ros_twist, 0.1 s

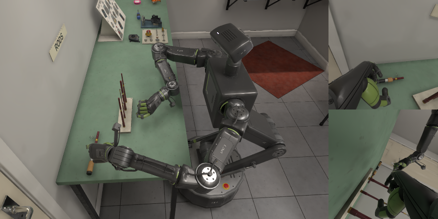R 481 25 884, 96 -14 -26, 14 99 -1, 26, tips 17 19 107, 16 75 107, 6 43 74, -10 40 66, -22 39 60. L 615 264 934, 0 -70 -72, -100 0 0, 19, tips 17 -23 107, 17 -70 107, 6 -43 74, -10 -40 66, -21 -39 60. Base. Camera 408 835 1741, -6 -68 -73, -100 8 1

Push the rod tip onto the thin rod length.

right_twist: {linear: {x: 0.106, y: -0.009, z: 0.010}, angular: {x: 0.00, y: 0.00, z: 0.00}}
right_gripper: {position: 0.023}
right_thumb: {thumb_x: 0.006, thumb_y: 0.026, thumb_z: 0.007}
right_index: {index_x: 0.005, index_y: -0.031, index_z: 0.010}
right_middle: {middle_x: 0.000, middle_y: 0.000, middle_z: 0.000}
right_ring: {ring_x: 0.000, ring_y: 0.000, ring_z: 0.000}
right_little: {little_x: 0.000, little_y: 0.000, little_z: 0.000}
left_twist: {linear: {x: 0.000, y: 0.000, z: 0.000}, angular: {x: 0.00, y: 0.00, z: 0.00}}
left_gripper: {position: 0.019}
left_thumb: {thumb_x: 0.000, thumb_y: 0.000, thumb_z: 0.000}
left_index: {index_x: 0.000, index_y: 0.000, index_z: 0.000}
left_middle: {middle_x: 0.000, middle_y: 0.000, middle_z: 0.000}
left_ring: {ring_x: 0.000, ring_y: 0.000, ring_z: 0.000}
left_little: {little_x: 0.000, little_y: 0.000, little_z: 0.000}
cmd_vel: {linear: {x: 0.000, y: 0.000}, angular: {z: 0.00}}
